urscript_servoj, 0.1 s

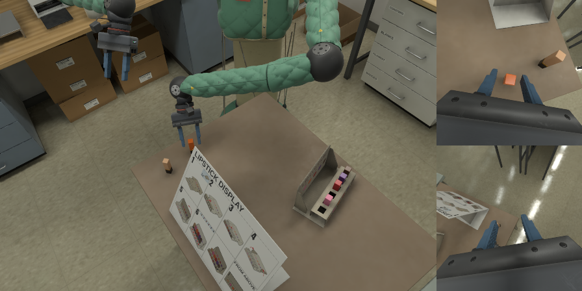R joints 106 69 -87 123 -112 84 64, 736 -383 1253, 63 -11 -77, -18 -98 0, 50. L joints 91 5 -107 100 53 -89 -62, 729 -195 918, 57 17 -80, 29 -96 0, 50. Torso joints 695. Base. Camera 1461 97 1931, -58 -15 -80, -14 99 -8
servoj([1.8560, 1.2083, -1.5244, 2.1489, -1.9475, 1.4646, 1.1137]) # right
rq_move(139) # right
servoj([1.5833, 0.0829, -1.8734, 1.7529, 0.9322, -1.5530, -1.0747]) # left
rq_move(139) # left
set_torso([0.695])
set_base([0.000, 0.000, 0.0000])

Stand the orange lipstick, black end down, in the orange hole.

servoj([1.8566, 1.2098, -1.5237, 2.1501, -1.9469, 1.4645, 1.1136]) # right
servoj([1.5802, 0.0793, -1.8773, 1.7468, 0.9247, -1.5566, -1.0664]) # left
set_base([0.000, 0.000, 0.0002])
